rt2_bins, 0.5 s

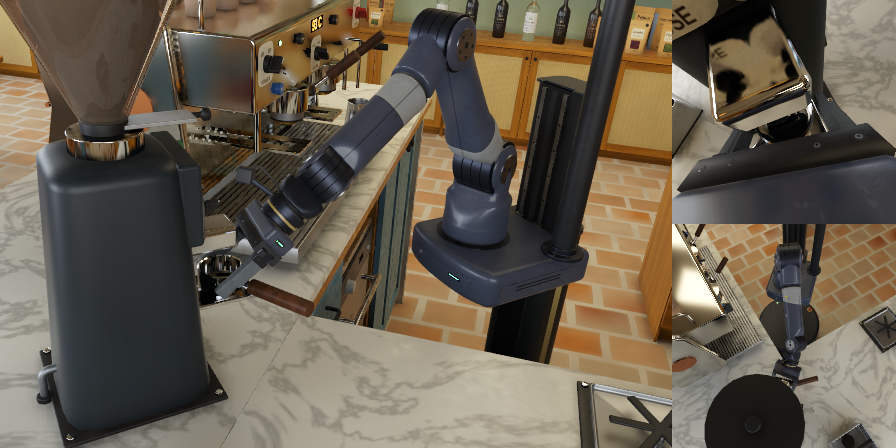R 720 155 146, 75 -10 -65, -13 -99 0, 84. Camera 1016 1001 679, -46 -77 -44, -87 49 5

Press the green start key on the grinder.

0 109 129 142 128 127 129 60
